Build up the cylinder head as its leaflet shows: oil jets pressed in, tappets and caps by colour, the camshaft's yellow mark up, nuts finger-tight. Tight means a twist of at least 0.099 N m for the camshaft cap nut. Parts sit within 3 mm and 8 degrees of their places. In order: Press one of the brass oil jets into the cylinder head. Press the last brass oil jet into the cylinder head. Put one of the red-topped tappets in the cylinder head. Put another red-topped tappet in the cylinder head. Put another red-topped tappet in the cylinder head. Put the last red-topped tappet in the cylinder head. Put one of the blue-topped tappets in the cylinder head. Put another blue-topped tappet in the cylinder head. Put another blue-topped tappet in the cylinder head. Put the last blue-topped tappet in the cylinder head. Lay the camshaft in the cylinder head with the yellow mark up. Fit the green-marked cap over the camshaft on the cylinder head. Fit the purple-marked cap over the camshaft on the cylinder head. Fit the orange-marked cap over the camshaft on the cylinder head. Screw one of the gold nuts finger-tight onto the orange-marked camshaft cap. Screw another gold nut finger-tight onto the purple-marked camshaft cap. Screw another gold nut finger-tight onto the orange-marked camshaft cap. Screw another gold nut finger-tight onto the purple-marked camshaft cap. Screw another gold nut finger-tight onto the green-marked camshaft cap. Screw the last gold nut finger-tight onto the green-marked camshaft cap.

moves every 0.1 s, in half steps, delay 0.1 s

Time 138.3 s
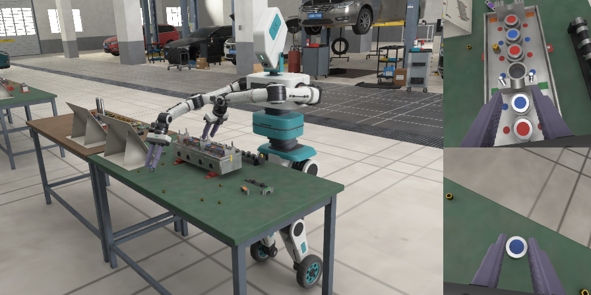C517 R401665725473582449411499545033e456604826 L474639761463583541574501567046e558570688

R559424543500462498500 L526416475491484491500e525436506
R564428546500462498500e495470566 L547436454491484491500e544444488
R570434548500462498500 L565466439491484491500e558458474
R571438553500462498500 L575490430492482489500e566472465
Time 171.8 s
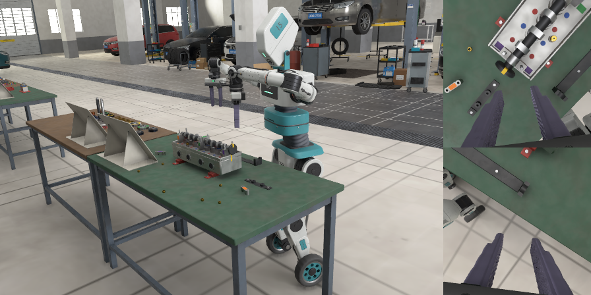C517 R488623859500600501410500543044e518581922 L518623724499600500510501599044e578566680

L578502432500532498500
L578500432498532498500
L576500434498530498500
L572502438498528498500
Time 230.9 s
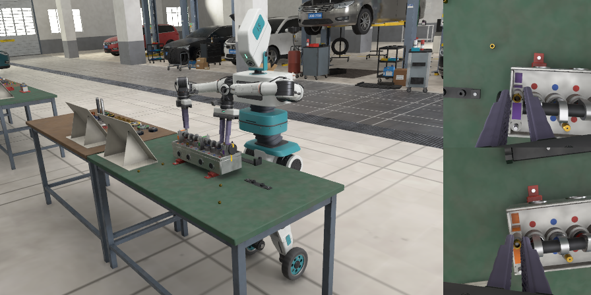C517 R442643811501600500541500409012e441598883 L497643723496600494412500547022e566572693

L502502502513432494500
L500500500504444499478
L500500500500470500500
hold
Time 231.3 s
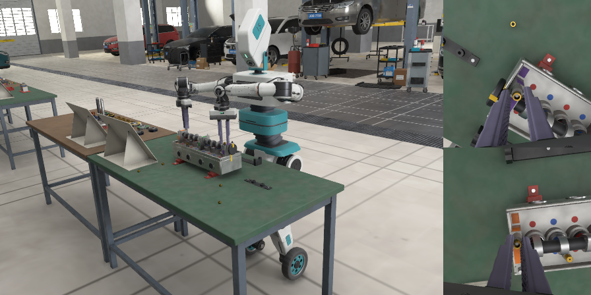C517 R442643811501600500541500409012e441598883 L497643724501600500401501511022e565573693

hold
hold
hold
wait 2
R500502500500548500500 L500502500500548502500e504500499
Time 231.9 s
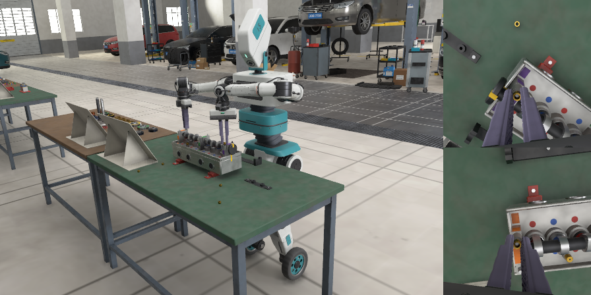C517 R442643811501600500541500409012e441598883 L497643724501600500400501510012e565573693

R500502500500596500500 L500502500500596502500
R500502500500614500500 L500502500500614500500
R500502500500614500500 L500502500500616498500e500510498
R500502502500614500500 L500502500500616500500
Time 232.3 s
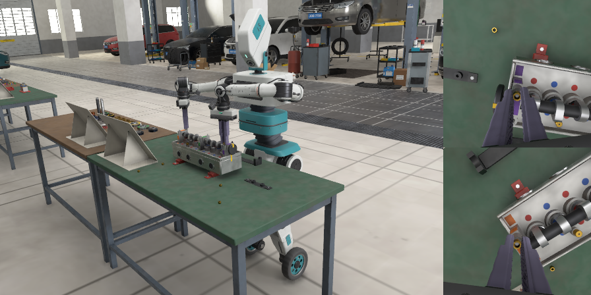C517 R442643811500600499475499403012e441598883 L497643724500600500429500570012e566575692

R500502502500616500500 L500502500500616500500
R500502502500616500500 L500502500500616500500e496510499
R500502502500614500500 L500502500500616500500
R500502502500614498500 L500502500500616500500
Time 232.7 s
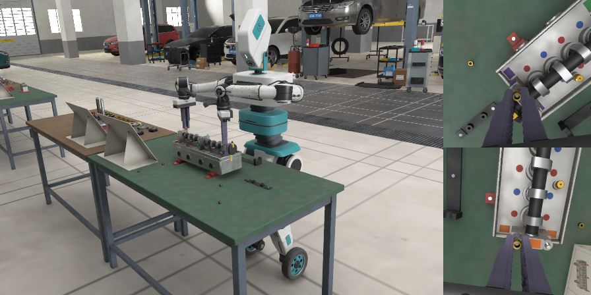C517 R441643810499600499410499457012e441598883 L497643724499600500509500600012e566577692

R499502504502616498500e500494500 L500502500500616500500e498508500
R501502504502616498500 L500502500500616500500
R501502504500614498500 L500502500500616500500
R501502504502614498500 L500502500500616500500e498508500
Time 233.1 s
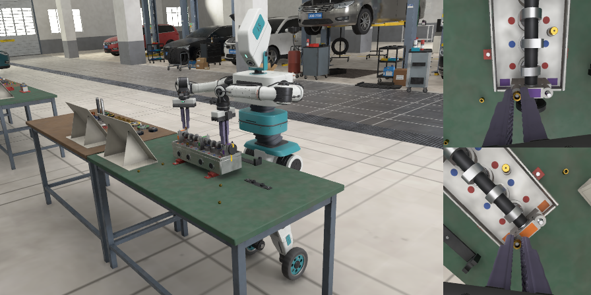C517 R441643810499600499409499541012e441598883 L497643724500600501582500557012e565580691

R501502504502616498500 L500502500500616500500
R502502502500616498500 L500502500500616500500
R504502503500614498500 L500502500500616500500e498508500
R504502503500614498500 L500502500500616500500
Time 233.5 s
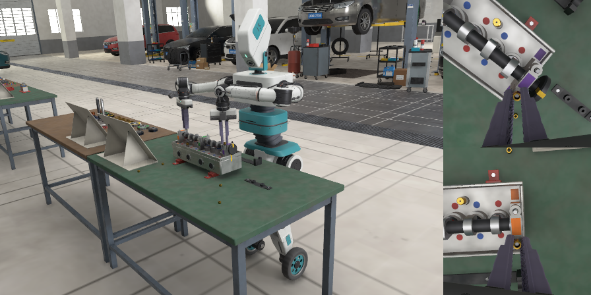C517 R441644811499600500473500596012e441598882 L497644724500600501596500473012e565581691

R504502503500614498500e500494502 L500502500500616500500e498504500
R504502503500614498500 L500502500500616500500
R504502501500614498500 L500502500500616500500
R504502501500616498500 L500502500500616500500e502504498
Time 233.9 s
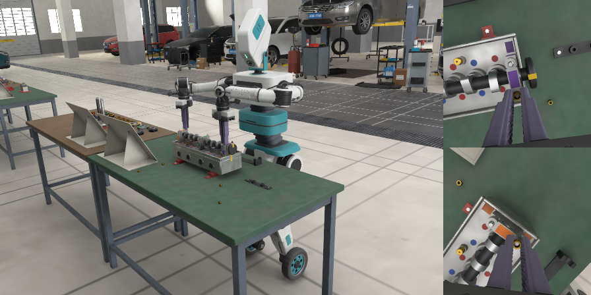C517 R441644811499600501565500576012e441597882 L497644724501600500530500405012e564583691

R504502501500608498500 L500502500500608500500
R502502500500566498500 L500502500500568500500
R502502500500522498500
hold
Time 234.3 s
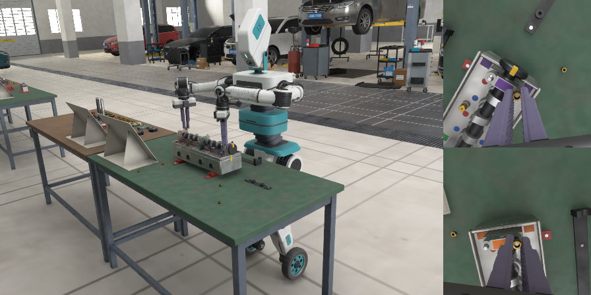C517 R441644811500600501594500535012e441597883 L497644724500600500479500402012e564583691

hold
R502502500500500500510 L500502500500500500510
R502502500500500500509 L500502500500500500509
hold
hold
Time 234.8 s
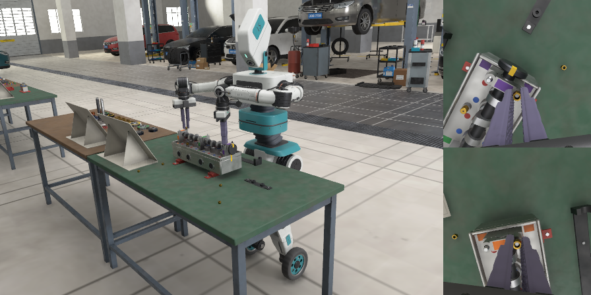C517 R441644811500600501594500534013e441597883 L497644724501600500478500402022e564583691

hold
hold
R500500500500474500500 L500500500500474500500
R500500500500428500500 L500500500500428500500
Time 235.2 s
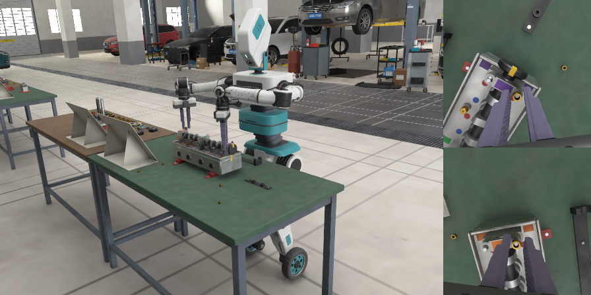C517 R442644811500600501591500541021e441598883 L497644724501600500486500401021e564583691

R500498498500396500500 L500498500500396500500e502492500
R500498500500386500500 L500498500500386500500
R498500500500384500500e500498500 L500500500500384500500
R500500500500384500500 L500500500500384500500
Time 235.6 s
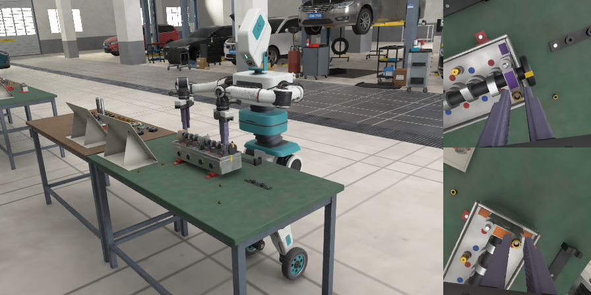C517 R442644811500600501532500595021e441598882 L497644724501600500563500423021e565582691

R500500500500384500500 L500500500500384500500e506488499
R500500500500384500500 L500500500500384500500
R500500500500386500500 L500498500500386500500
R500500500500386500500 L500500500500386500500
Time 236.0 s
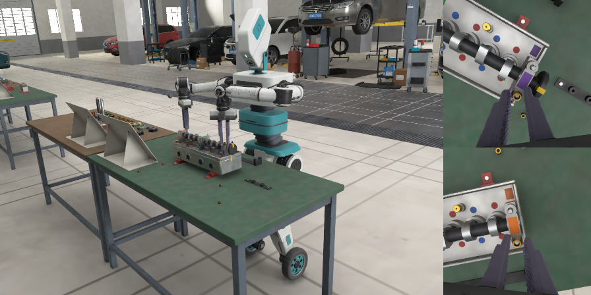C517 R442644811499600500448500585021e441598883 L497644724500600501600500499021e565581691

R500500500500384500500e500496500 L500500500500384500500e500488502
R500500500500384500500 L500500500500384500500
R498500500500386500500 L500500500500386500500
R500500500500386502500 L500502500500386500500e500490502
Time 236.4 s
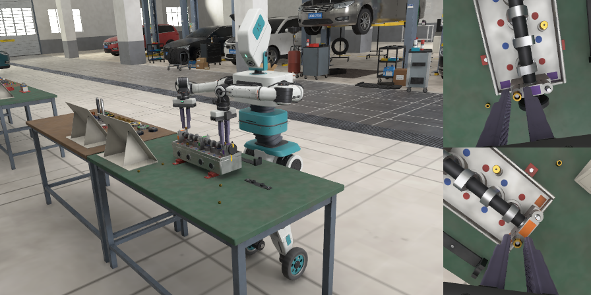C517 R441644811500600500401500515021e441598883 L497644724499600500565500576021e566579691

R500500500500384502500 L500500500500384500500
R500500500500384500500 L500498500500384500500
R500500500500386500500e500496500 L500500500500386500500e500488502
R500500500500386500500 L500500500502386500500
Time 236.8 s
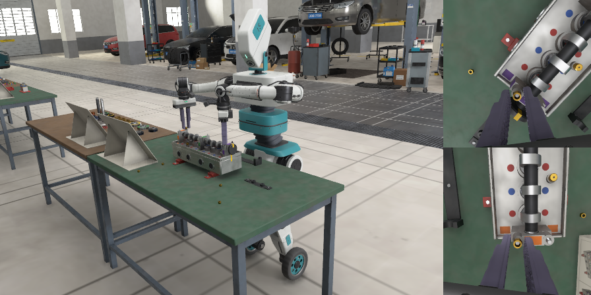C517 R441644811500600500433500426021e441598883 L497644724499600499473500596021e566576692

R500500500500384500500 L500500500502384500500
R500500500500384500500 L500500500500384500500e497488504
R500500500500386500500 L500500500500384500500
R500500500498386500500 L500500500500386500500
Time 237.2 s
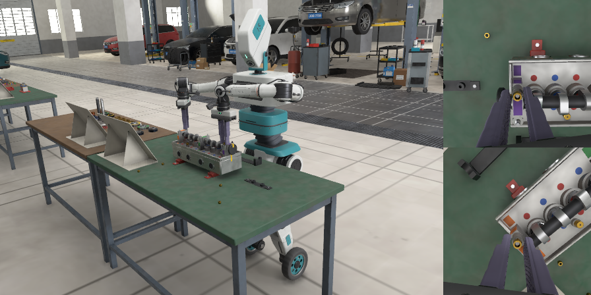C517 R441644811501600500513500401021e441598883 L497644724500600499409500541021e566574692

R500500500498384500500 L500500500500386500500e502486502
R500500500500384500500 L500500500500384500500
R500500500500410502479 L500500500500410500479
R500500500500458500500 L500500500502458500500
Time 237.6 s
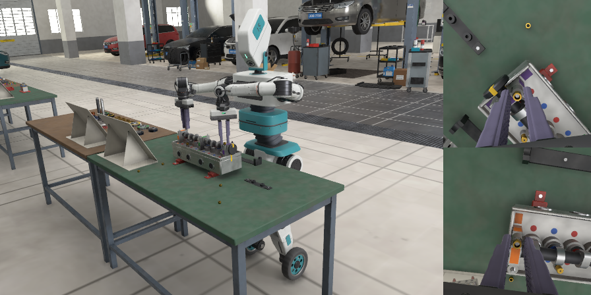C517 R442644811500600500576500435021e441599882 L497644724501600499404500471021e565572693

R500500500500490500500
hold
L500500500500500500500
hold
R500500500500526500500e500492502 L500500500500526500500
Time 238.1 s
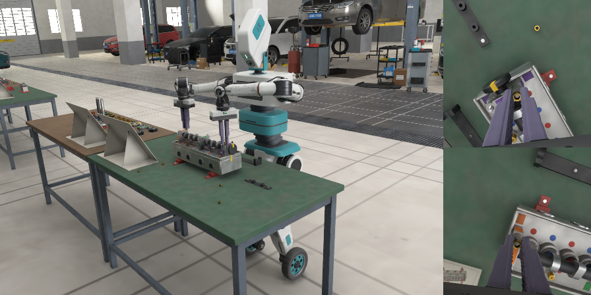C517 R442644811501600500577499436012e441599882 L497644724500600500405500469012e565572693

R500500500500572500500 L500500500500572500500e500500500
R500500500500604500500 L500500500500604500500
R500500500500614500500 L500500500500614500500
R500500500500616500500 L500500500500616500500
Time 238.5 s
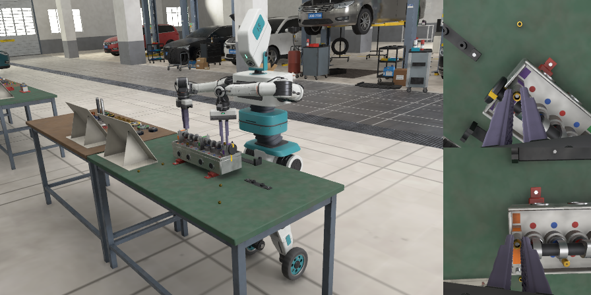C517 R442644811501600499530499405012e441598883 L497644724500600500403500526012e565574692

R500500500500616500500 L500500500500616500500e500508498
R500500502500616500500 L500500500500614500500
R500500502500614500500 L500500500500614500500
R500500502502614500500 L500500500500616500500e500510498
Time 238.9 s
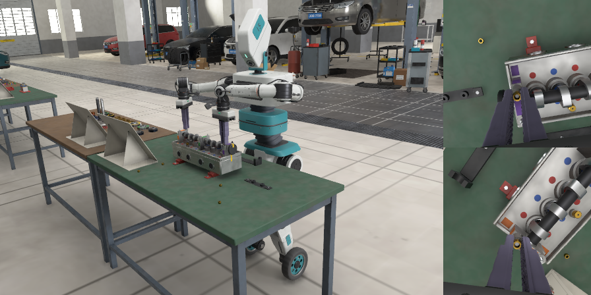C517 R442644811500600499446499416012e442598883 L497644724500600500458500591012e565576692

R500500502502616500500 L500500500500616500500
R500500502500616498500 L500500500500616500500
R499500504500616498500 L500500500500614500500e502506498
R499500504502616498500 L500500500500614500500
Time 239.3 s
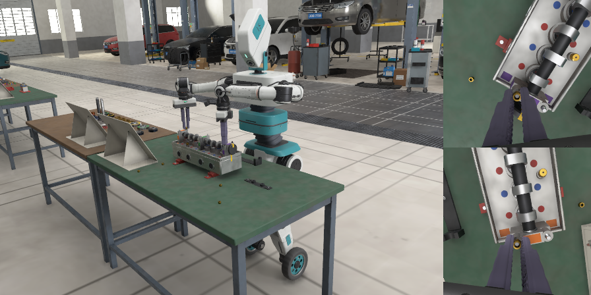C517 R441644810499600499400499499012e442598883 L497644724500600500552500585012e565578692

R501500504502614498500e499492496 L500500500500616500500
R501500504502614500500 L500500500500616500500
R501500504502616500500 L500500500500614500500e498506500
R501500504500616498500 L500500500500614500500
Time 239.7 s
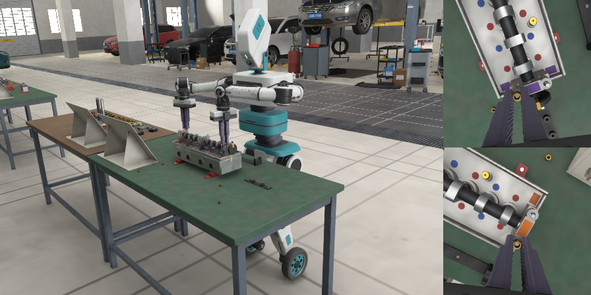C517 R441644811499600500427499568012e441597883 L497644724500600501597500526012e565580691

R502500502500614498500 L500500500500616500500
R504500503500614498500 L500500500500616500500e500502500
R504500503500616498500 L500500500500616500500
R504500503500616498500 L500500500500616500500
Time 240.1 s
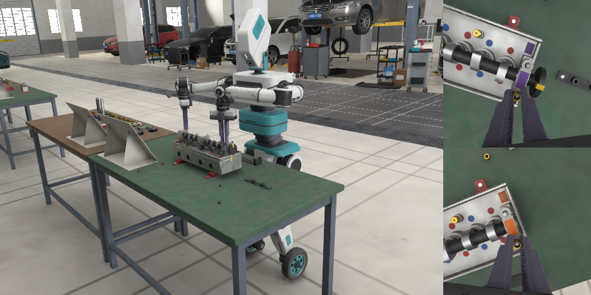C517 R441644811499600500505500600012e441598883 L497644724500600500582500443012e565581691

R504500503500614498500 L500500500500614500500
R504500501500614498500e500494500 L500500500500614500500e502504498
R504500501500616498500 L500500500500616500500
R502500500500590498500 L500500500500590500500
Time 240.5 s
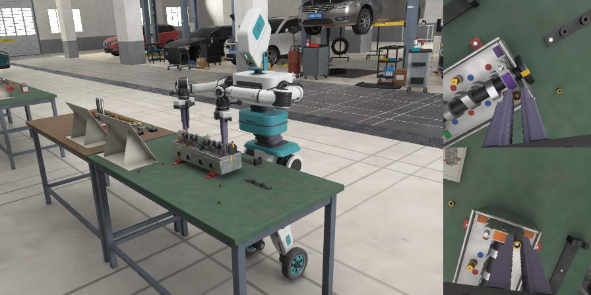C517 R441644811499600501580500560012e441597883 L497644724501600500509500400012e564583691

R502500500500542498500 L500500500500542500500
L500500500500510500500
hold
hold
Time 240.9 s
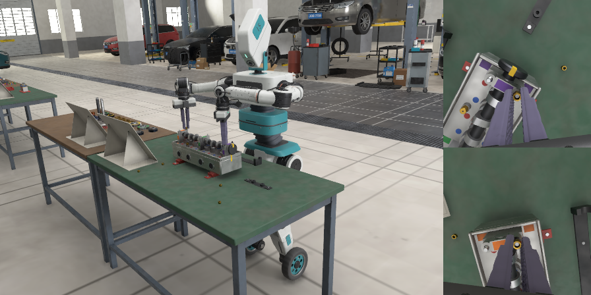C517 R441644811500600501594500534012e441597883 L497644724501600500479500402012e564584691

R502500500500500500510 L500500500500500500510
R502500500500500500509 L500500500500500500509
hold
hold
hold
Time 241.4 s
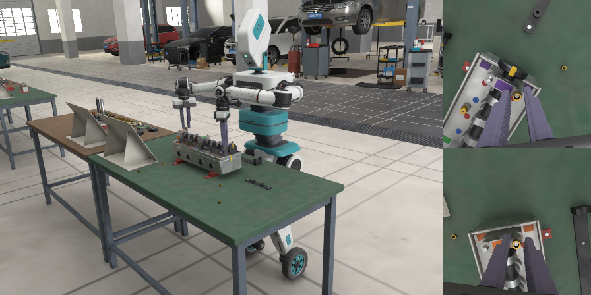C517 R442644811500600501594500534022e441597883 L497644724501600500479500402021e564584691

hold
R500500500500474498500 L500500500500474500500
R500500500500428500500 L500500500500428500500e502490500
R500500500500396500500 L500500500500396500500
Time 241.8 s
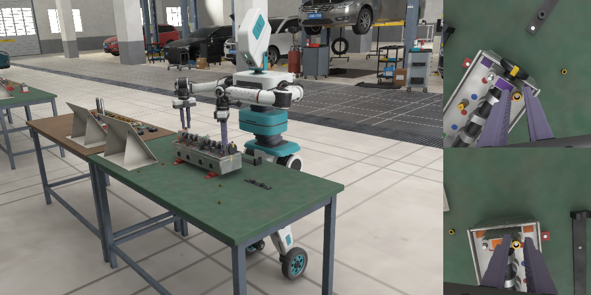C517 R442644811500600501582499557021e441598883 L497644724501600500504500400021e564583691

R500500500500386500500 L500500500500386500500
R500500500500384500500 L500500500500384500500
R500500500500384500500e500496502 L500500500500384500500e502490500
R500500500500386500500 L500500500500386500500
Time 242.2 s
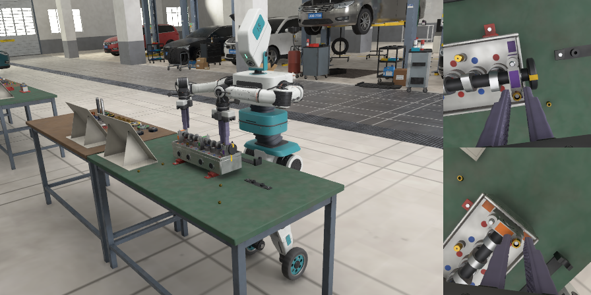C517 R442644811500600501499499600021e441598883 L497644724500600500585500448021e565582691

R498500500500386500500 L500500500500386500500
R500500500500384500500 L500500500500384500500e502492500
R500500500500384500500 L500500500500384500500
R500500500500384500500 L500500500500386500500
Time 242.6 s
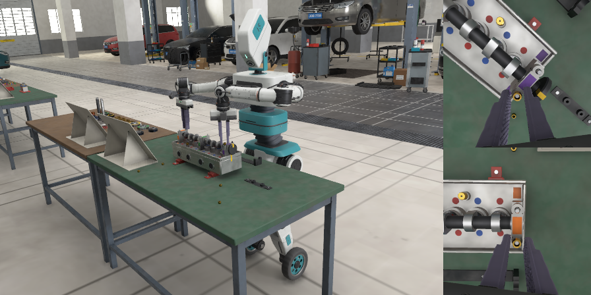C517 R442644811500600500430500572021e441598883 L497644724500600501598500521021e565580691

R500500500500386500500 L500500500500386500500e500488502
R500500498500386500500 L500500500500384500500
R500500500500384500500e500494500 L500498500500384500500
R500500500500384500500 L500500500500386500500
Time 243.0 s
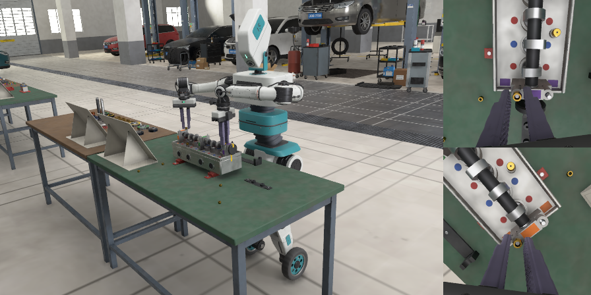C517 R442644811500600500400500493021e441598883 L497644724499600500547500588021e566578691

R500500500500386502500 L500500500500386500500
R500500500500386502500 L500500500500384500500e502484502
R500500500500384500500 L500500500500384500500
R500500500500384500500 L500500500500386500500
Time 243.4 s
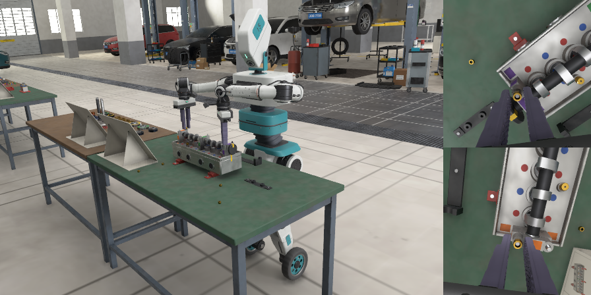C517 R442644811500600500441500419021e441598883 L497644724499600499462501593021e566576692

R500500500500386500500 L500500500502386500500
R500500500500386500500 L500500500502384500500e497488504
R500500500500384500500 L500500500500384500500
R500500500500384500500 L500500500500384500500
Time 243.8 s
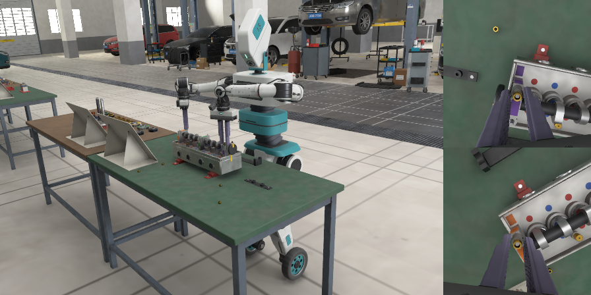C517 R442644811500600500524500403021e441599883 L497644724500600499405500531021e565574692

R500500500500384500500e500494502 L500500500500386500500e502486502
R500500500500410500479 L500500500500412500479
R500500500498458500500 L500500500500456500500
R500500500 L500500500
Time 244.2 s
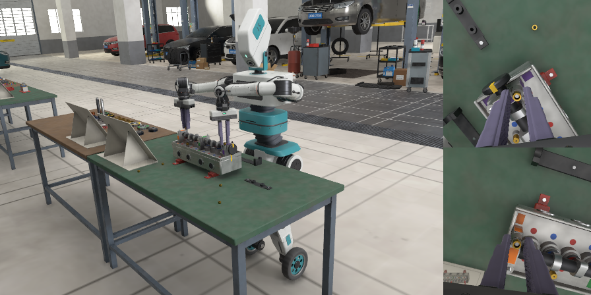C517 R442644811500600500577499436012e441598883 L497644724501600499405501469012e565572693

R500500500500500500500
hold
hold
R500500500500526500500 L500500500500526500500
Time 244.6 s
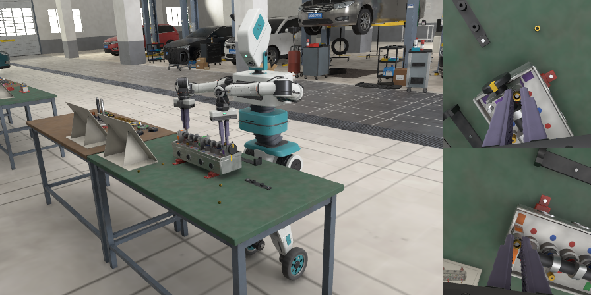C517 R442644811500600500575500434012e441598883 L497644724501600499404500471012e565572693

R500500500500572500500 L500500500500572500500
R500500500500604500500 L500500500500604500500
R500500500500614500500 L500500500500614500500e505508497
R500500500500616500500 L500500500500616500500
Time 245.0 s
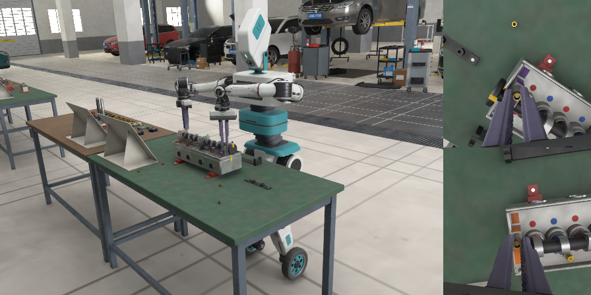C517 R442644811500600499519499402012e442598883 L497644724500600499407500536012e565574692

R500500500500616500500 L500500500500616500500
R500500500500616498500 L500500500500616500500e500508498
R500500502500614498500 L500500500500616500500
R500500502500614500500e500492500 L500500500500614500500
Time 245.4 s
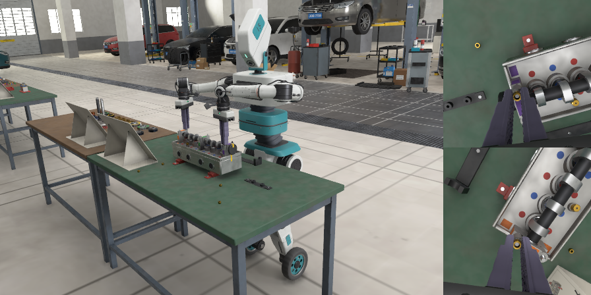C517 R442644811500600499437499422012e442599883 L497644724499600500468500595012e566576692

R500500502500616500500 L500500500500614500500
R500500502500616500500 L500500500500616500500e498506500
R500500502502616500500 L500500500500616500500
R499500504502616498500 L500500500500614500500
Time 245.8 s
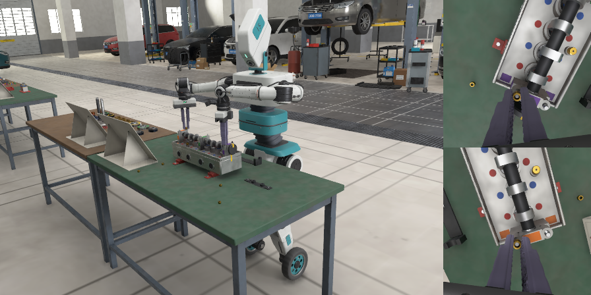C517 R441644810499600500400499510012e441598883 L497644724499600501561500579012e566578691

R501500504500614498500 L500500500500614500500
R501500504500614500500 L500500500500616500500e496504501
R502500502502616498500 L500500500500616500500
R502500502502616498500e498494498 L500500500500616500500
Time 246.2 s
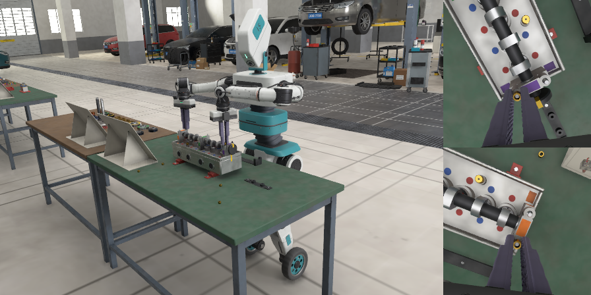C517 R441644811499600500435500576012e441598882 L497644724500600501599500515012e565580691

R502500502500614500500 L500500500500616502500
R504500503500614500500 L500500500500614502500
R504500503500616498500 L500500500500614500500e496504501
R504500503500616498500 L500500500500616500500
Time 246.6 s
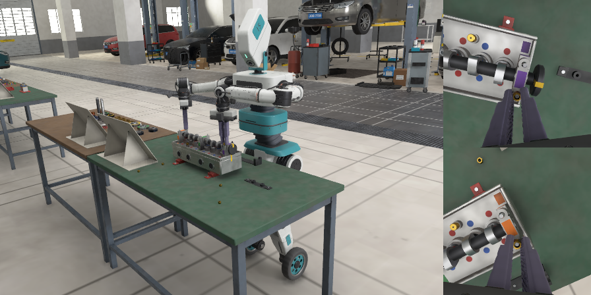C517 R441644811499600500527500596012e441598883 L497644724501600500568500426012e565582691

R504500503500614498500 L500500500500616502500
R504500501500614498500 L500500500500616500500e502504498
R504500501500616498500 L500500500500614500500
R502500500500590498500 L500500500500588500500
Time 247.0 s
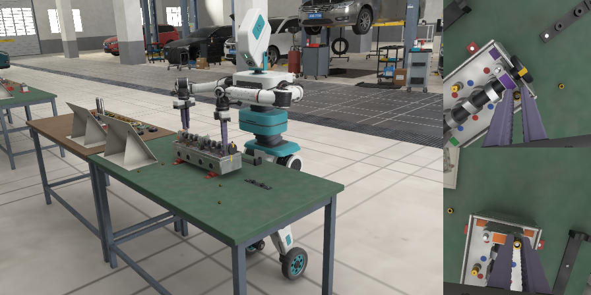C517 R441644811500600500590500543012e441598883 L497644724501600500490500401012e564583691

R502500500500542498500 L500500500500544500500
hold
hold
R502500500500500500510 L500500500500500500510
